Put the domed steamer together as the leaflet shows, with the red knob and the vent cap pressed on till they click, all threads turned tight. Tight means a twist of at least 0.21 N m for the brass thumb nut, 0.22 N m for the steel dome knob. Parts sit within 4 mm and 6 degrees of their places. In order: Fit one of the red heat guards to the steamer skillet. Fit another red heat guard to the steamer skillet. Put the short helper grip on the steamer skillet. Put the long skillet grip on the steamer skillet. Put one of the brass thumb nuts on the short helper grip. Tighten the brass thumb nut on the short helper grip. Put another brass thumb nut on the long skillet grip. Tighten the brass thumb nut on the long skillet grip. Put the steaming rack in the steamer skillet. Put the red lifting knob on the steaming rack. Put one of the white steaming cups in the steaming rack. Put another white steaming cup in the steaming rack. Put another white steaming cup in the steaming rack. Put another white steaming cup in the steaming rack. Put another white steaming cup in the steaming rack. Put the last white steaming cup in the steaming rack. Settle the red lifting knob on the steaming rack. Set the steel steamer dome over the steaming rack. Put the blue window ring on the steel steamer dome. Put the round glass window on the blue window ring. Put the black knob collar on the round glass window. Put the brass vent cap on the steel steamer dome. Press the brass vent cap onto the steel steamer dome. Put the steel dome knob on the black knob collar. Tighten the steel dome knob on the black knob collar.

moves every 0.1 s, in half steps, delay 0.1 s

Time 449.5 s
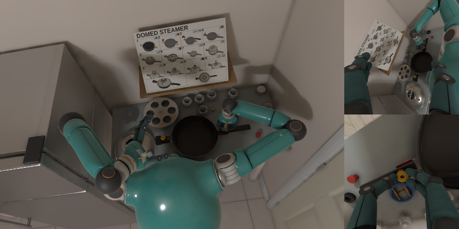C559 R539810408500600500403500525018t500482645i512517647m488517646e600745367 L464689339547545576537568437126t500575645i512426647m488426647e390679351

R500500500500484500500t500497500i500503500m500503500
R500502500500450500500t500497500i500504500m500504500
R500502500501412502500t500495500i500506500m500505500
R500500500500394503500m500505500
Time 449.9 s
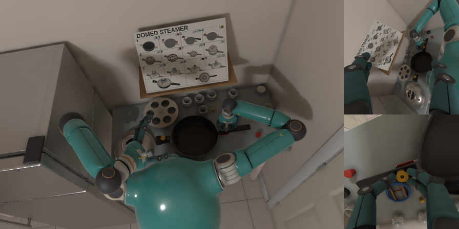C559 R538810409500600500400500498024t500479645i512520647m488520647e601746367 L464689339547545576537568437126t500575645i512426647m488426647e390679351

R500498503498390501500i500503499m500503500e500498503
R500498503500390500500t500499500
R498500501501390502500
R498498501501390502500
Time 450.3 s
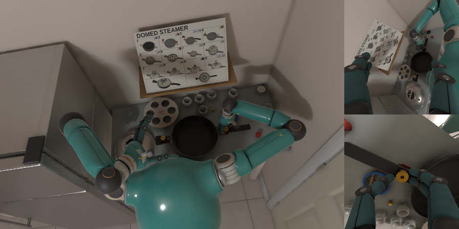C559 R538810409500600500433500426031t500475645i512524646m488524647e600746367 L464689339547545576537568437126t500575645i512426647m488426647e391679351

R499500498500390500500
R500500500500390500500
R498500501498390501500
R498500501500390503500e497498503
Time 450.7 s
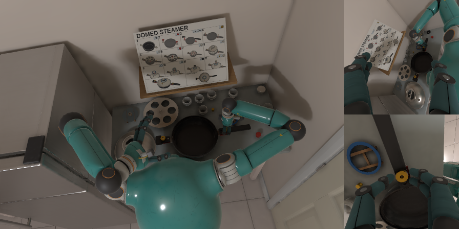C559 R538810409500600500510500401031t500475645i512524646m488524647e600747368 L464689339547545576537568437126t500575645i512426647m488426647e391679351

R499500498500390503500
R499500498501390502500
R499500498501392502500
R499500498500392503500
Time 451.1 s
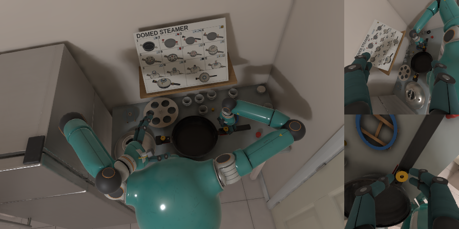C559 R538810409500600500580500440031t500475645i512524646m488524647e600747368 L464689339547545576537568437126t500575645i512426647m488426647e391680351

R500500500498388501500
R500500500500390500500e500494500
R500502497501392502500
R502500499501390502500
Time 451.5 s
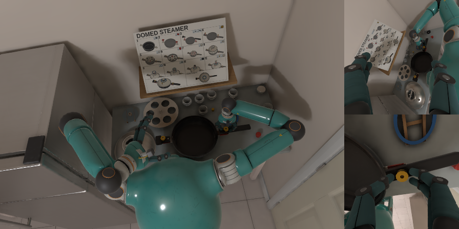C559 R538810409500600500598500518031t500475645i512524646m488524647e600746367 L464689339547544576537569437126t500575645i512426647m488426647e390679350

R500504497498388501500
R500498500500390503500
R500500500500390503500
R503500500501390502500
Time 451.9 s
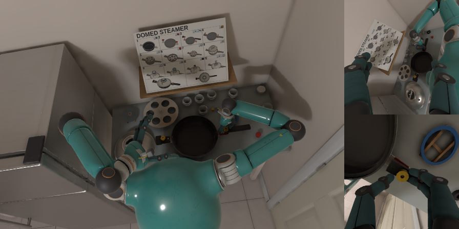C559 R538810408500600500553500585031t500475645i512524646m488524647e601747367 L464689339547545576537568437126t500575645i512426647m488426647e390679351

R503500500501390502500
R502500499500390500500
R500500500498390501500
R501500502500390503500e499494498
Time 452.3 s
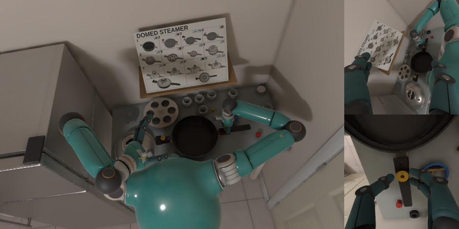C559 R538810408500600500473500596031t500475645i512524646m488524647e601748367 L464689339547545576537568437126t500575645i512426647m488426647e390679351

R501500502501396502500
R500498500500436500500
R499502498498476501500
R501500502500496500500
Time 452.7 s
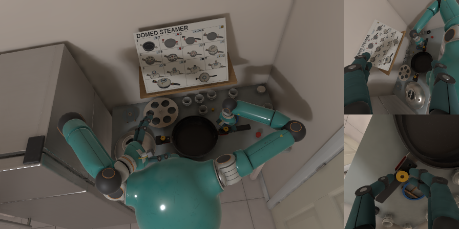C559 R538810408500600500423500564031t500475645i512524646m488524647e601747367 L464689339547545576537568437126t500575645i512426647m488426647e390679351

hold
hold
Rt500504500i500496500m500496500
Rt500505500m500495500
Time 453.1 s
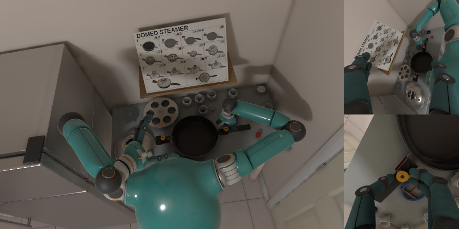C559 R539810408500600500423500564028t500477645i512523646m488522647e601747367 L464689339547545576537568437126t500575645i512426647m488426647e390679351

Ri500496500
Rt500505500i500496500m500495500
Rt500505500i500496500m500495500
Rt500499500i500496500m500499500
Rt500501499i500501500m500499499
Rt500507497i500496499m500494498
Rt500514495i500492497m500490496
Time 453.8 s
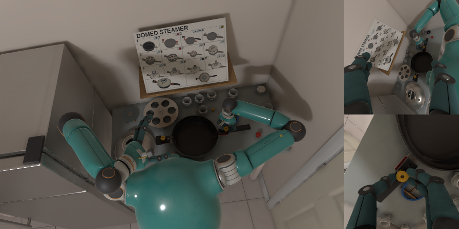C559 R539810408500600500424500564020t500481645i512518646m488518647e601747367 L464689339547545576537568437126t500575645i512426647m488426647e390679351

Rt500518493i500488495m500487495
R500500500500508500500i500489496
R500500500500546500500t500516494m500487496
R497500500500586500500
R497500500499606498500
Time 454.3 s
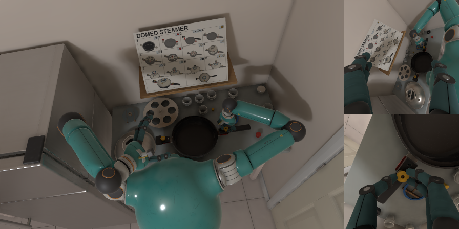C559 R539810408500600500441500581018t500482645i512517646m488518646e601747367 L464689339547545576537568437126t500575645i512426647m488426647e390679351

R498500501500612497500
R498500501500612497500
R500500500502612499500
R500500500500610500500
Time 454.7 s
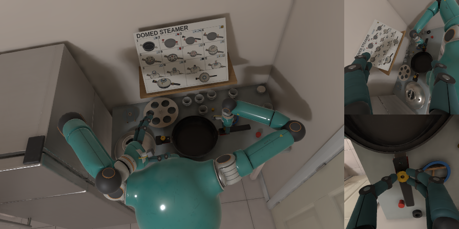C559 R538810408500600500519500598018t500482645i512517646m488518647e601748367 L464689339547545576537568437126t500575645i512426647m488426647e390679351

R500500500499612498500e500490500
R500500500499612498500
R500500500500612497500t500514495i500491497m500488496
R501500502500612497500t500515494i500490497m500487496
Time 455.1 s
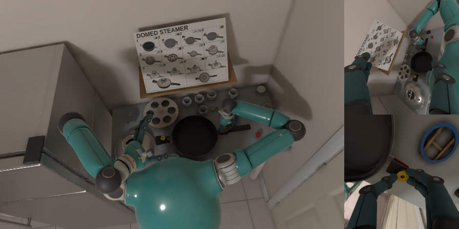C559 R538810408500600500586501551018t500482645i512517646m488518647e600747367 L464689339547545576537568437126t500575645i512426647m488426647e390679351

R500500500500610497500m500487495
R500500500502612499500
R502500499500612500500
R502500499499612498500
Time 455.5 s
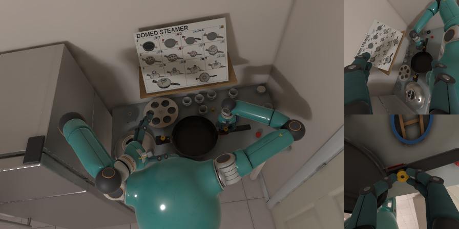C559 R538811409499600501592501460018t500482645i512517646m488517647e600747367 L464689339547545576537568437126t500575645i512426647m488426647e390679351

R502500499499612498500
R501500502500610497500
R501500502500612497500
R500500500499610498500e498490501
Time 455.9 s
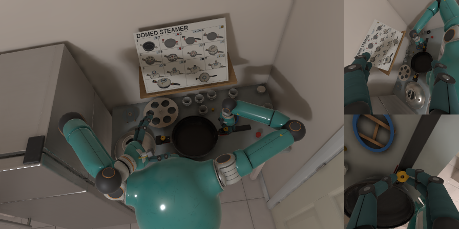C559 R538811409500600500532500405018t500482645i512517646m488518647e600747368 L464689339547545576537568437126t500575645i512426647m488426647e390679351

R500500500500612500500
R500500500500612500500
R500500500499612498500
R500500500499612498500
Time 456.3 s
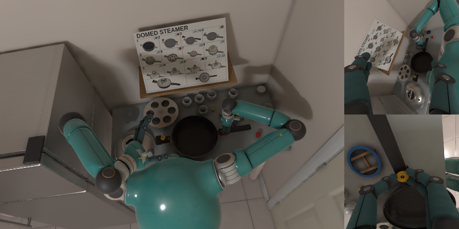C559 R538811409500600500460500408018t500482645i512517646m488518646e600746367 L464689339547545576537568437126t500575645i512426647m488426647e390679351

R500500500500610497500
R500500500500612497500
R500500500499610498500
R500500500500612500500
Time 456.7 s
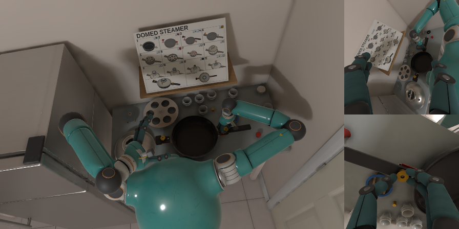C559 R538811409500600500405500468018t500482645i512517646m488517646e600746367 L464689339547545576537568437126t500575645i512426647m488426647e390679351

R500500500500604500500
R500500500500566500500
hold
hold
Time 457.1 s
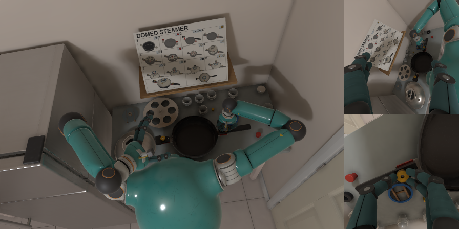C559 R538811408500600500404500527018t500482645i512517646m488517646e601746367 L464689339547545576537568437126t500575645i512426647m488426647e390679351

hold
R500500500500498500500t500508497i500495498m500493498
R500500500500494500500t500499500i500499500m500499500
R500500500500492500500t500498500i500501500m500501500
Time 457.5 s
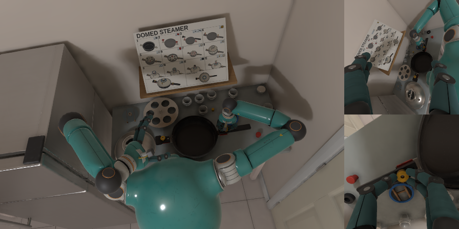C559 R538811409500600500403500526019t500481645i512517646m488518647e601746367 L464689339547545576537568437126t500575645i512426647m488426647e390679351

R500500500500484500500t500497500i500503500m500503500
R500500500500450500500t500497500i500504500m500504500
R500500500500412500500t500497500i500504500m500504500e500494500
R500500500498394501500
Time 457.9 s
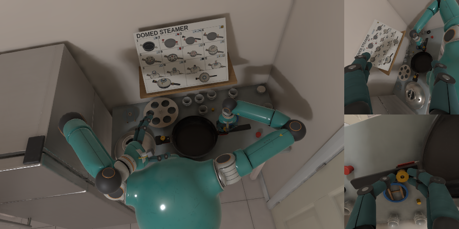C559 R538810409500600500402500478027t500477645i512521647m488522647e600745367 L464689339547544576537569437126t500575645i512426647m488426647e390679351

R500500503500392503500t500498500i500502500
R498502501500390503500
R498498501501390502500i500501500
R499498498501390502500
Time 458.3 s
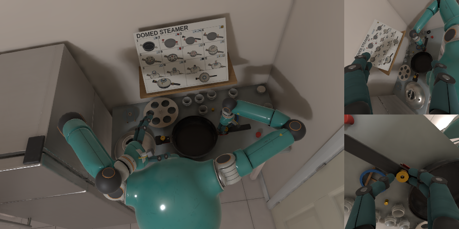C559 R538811409500600500441500419030t500476645i512523647m488523647e600746367 L464689339547545576537568437126t500575645i512426647m488426647e390679351

R499500498501390502500
R500500500501390502500
R498500501500390500500
R498500501500390500500
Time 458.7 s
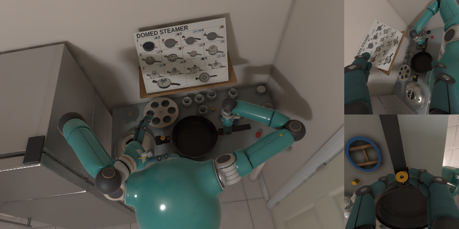C559 R538810409500600500520500402030t500476645i512523647m488523647e600747368 L464689339547545576537568437126t500575645i512426647m488426647e390679351

R499500498500392503500e498496501
R499500498500392503500
R499500498501390502500
R500494500501390502500
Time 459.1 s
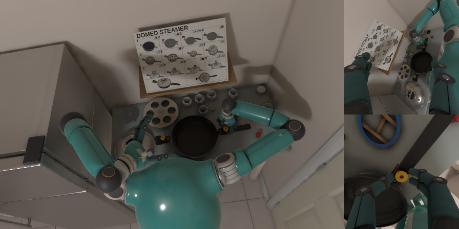C559 R538810409500600500586500448030t500476645i512523647m488523647e600747368 L464689339547545576537568437126t500575645i512426647m488426647e391680351

R500502497498392501500
R500502500498390501500
R500500500501388502500e499496498
R502500499501390502500
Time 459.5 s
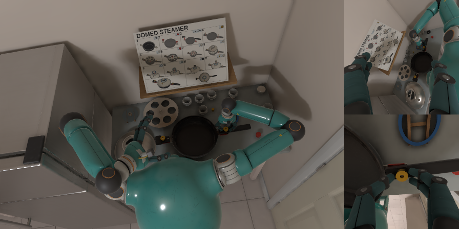C559 R538810409500600500593500538030t500476645i512523647m488523647e600747368 L464689339547544576537569437126t500575645i512426647m488426647e391679351

R502500499501392502500
R500504497498390501500
R500498500498390501500
R500500500498390501500
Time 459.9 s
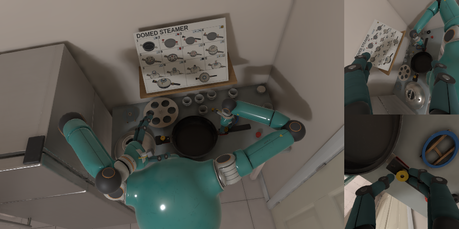C559 R538810408500600500544500590030t500476645i512523647m488523647e600748368 L464689339547545576537568437126t500575645i512426647m488426647e390679351

R503500500501400502500
R503500500501436502500e502494496
R500500500500476500500
hold
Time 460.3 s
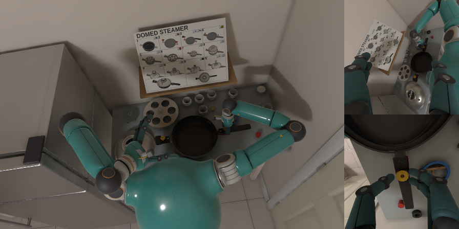C559 R538811408500600500497500600030t500476645i512523647m488523647e601747367 L464689339547545576537568437126t500575645i512426647m488426647e391680351

hold
Rt500504500i500496500m500495500
Rt500505500i500495500m500494500
Rt500505500i500495500
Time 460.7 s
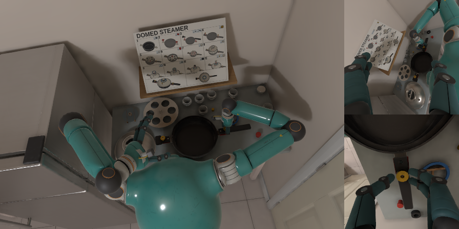C559 R538811408500600500497500600023t500479645i512520647m488519647e601747367 L464689339547545576537568437126t500575645i512426647m488426647e391679351

Rt500505500i500495500m500494500
Rt500501500i500499500m500494500
Rm500499500
Rt500511496i500491497m500492497
Rt500521491i500484494m500485493
R500500500500508500500
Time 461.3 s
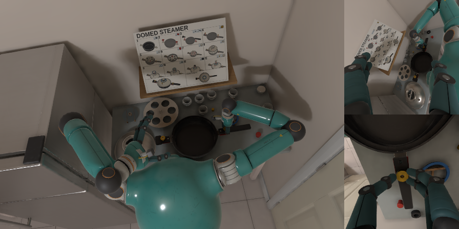C559 R538811408500600500497500600018t500482645i512518647m488516647e601747367 L464689339547545576537568437126t500575645i512426647m488426647e391679351

R500500500500546500500t500520491i500484494m500484493
R499500498499586498500i500483494
R497502500500604497500t500520491
R498502501500610497500i500482493m500484493
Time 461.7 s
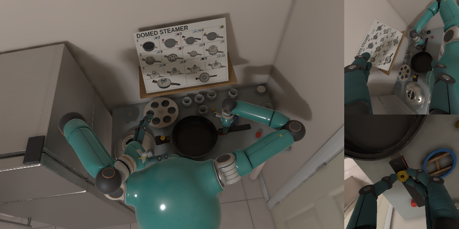C559 R538811408500600500549500587017t500483645i512518646m488516646e600748368 L464689339547545576537568437126t500575645i512426647m488426647e391679351

R500500500502610499500t500523489i500481492m500482492
R498500501500610500500t500525487i500479491m500480491e499490498
R498500501499610498500t500526487i500478491
R498500501500610497500m500479491
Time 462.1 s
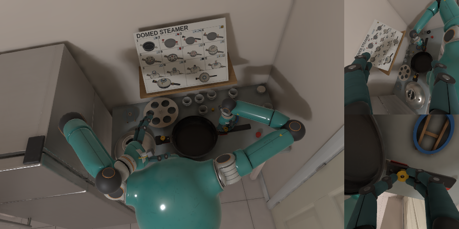C559 R538811408500600499597500523016t500483645i512518646m488516646e600747368 L464689339547544576537568437126t500575645i512426647m488426647e390679351

R500502500500608497500
R501500502499610498500
R501500502499612498500
R501502502500610497500
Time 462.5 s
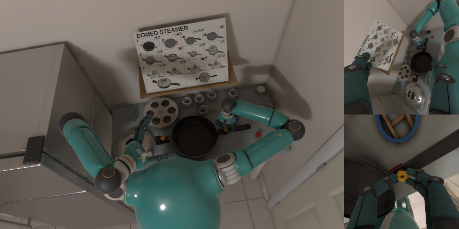C559 R537811409500600500577500436016t500483645i512518646m488515646e600747368 L464689339547545576537568437126t500575645i512426647m488426647e390679351

R500502500500610497500
R502500499500610497500
R502500499499610498500
R502502499499610498500e500494500
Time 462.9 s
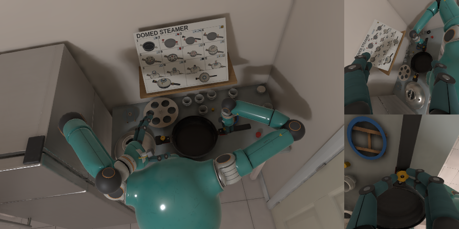C559 R538811409500600500515500401016t500483645i512518646m488515646e600747368 L464689339547545576537568437126t500575645i512426647m488426647e390679351

R502502499499610498500
R502500499499602498500
R502500499500564500500
R499502498500524500500
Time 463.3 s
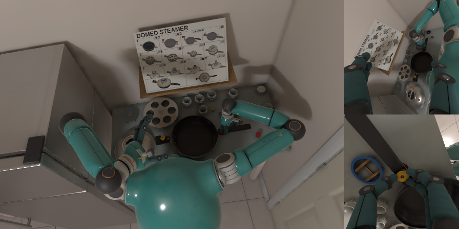C559 R538811409500600500449500414016t500483645i512518646m488515646e600746368 L464689339547545576537568437126t500575645i512426647m488426647e391680351

R499500498
hold
R499500498500502500500t500529484i500475488m500476488
R500500500500514500500t500533481i500471486m500473486
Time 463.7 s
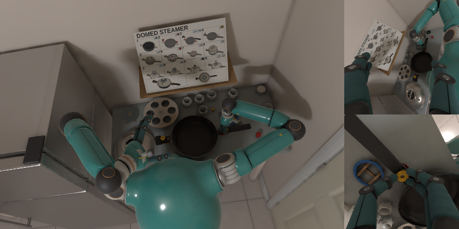C559 R538811409500600501445501416016t500483645i512518646m488515646e600746368 L464689339547545576537568437126t500575645i512426647m488426647e391680351

R500502500500528500500
R500502500500534500500m500472486
R500500500500534500500t500533481
R500500500498536501500
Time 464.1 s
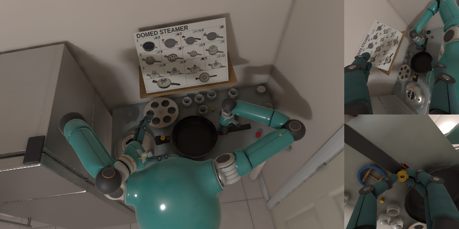C559 R538811409500600501426501432016t500484644i512518646m488515646e600746368 L464689339547545576537568437126t500575645i512426647m488426647e391680351

R500502500498536501500
R500502500500534500500
R500500500500534500500
R500500500500536500500
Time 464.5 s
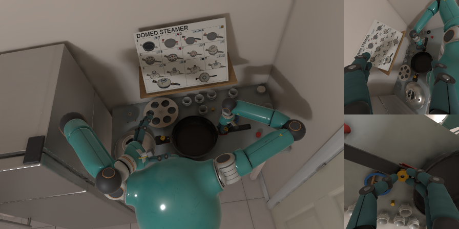C559 R538811409500600501411500454016t500484644i512518646m488515646e600746368 L464689339547545576537568437126t500575645i512426647m488426647e391680351

R500502500500536500500
R500502500500536500500
R499502498500536500500
R499502498498536501500
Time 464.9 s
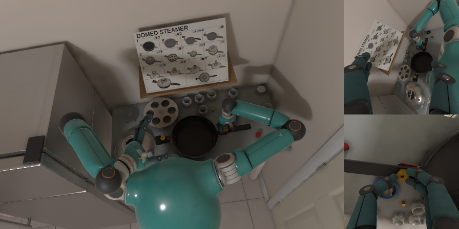C559 R538811409501600501402501479016t500484644i512517646m488515646e600746368 L464689339547545576537568437126t500575645i512426647m488426647e391680351

R500502500498532501500
R500502500500520500500
R499502498500508500500
hold
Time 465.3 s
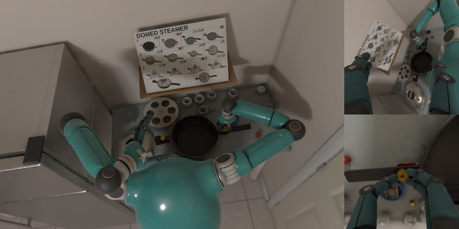C559 R538811409501600501400501491016t500484644i512517646m488515646e600746368 L464689339547545576537568437126t500575645i512426647m488426647e391680351

R500502500498502501500
hold
hold
R499502498500508500500
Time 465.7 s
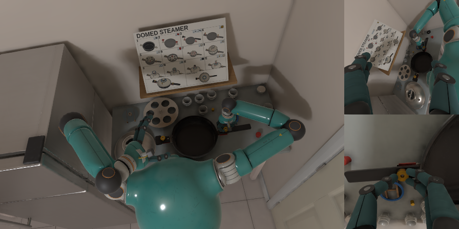C559 R538811409501600500400501491016t500484644i512517646m488515646e600747368 L464689339547545576537568437126t500575645i512426647m488426647e391680351

R500502497500516500500i500471485
R500504497500520500500
R500504497500522500500e500492497
R502508499i500475488m500475487
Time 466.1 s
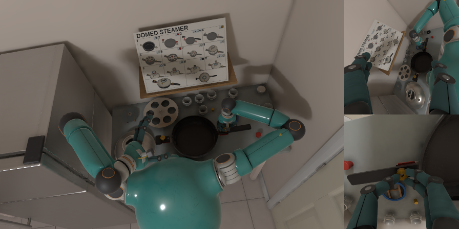C559 R538810409501600501400501505009t500488643i512514645m488512646e600746368 L464689339547544576537569437126t500575645i512426647m488426647e391679351

hold
R503508500498502501500
hold
R501500502500500500500
